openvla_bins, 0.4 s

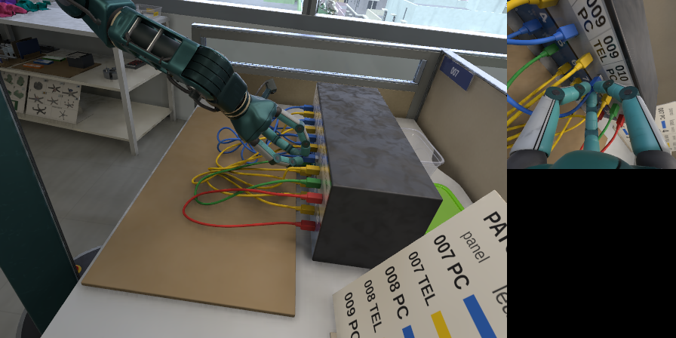R 90 -29 629, 77 58 28, 22 18 -96, 6, tips 0 -10 152, 11 6 152, -9 5 153. Base. Camera 442, 7 -82 -57

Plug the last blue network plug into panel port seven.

135 126 127 128 128 128 0 128 128 128 128 128 128 128 128 128 128 128 128
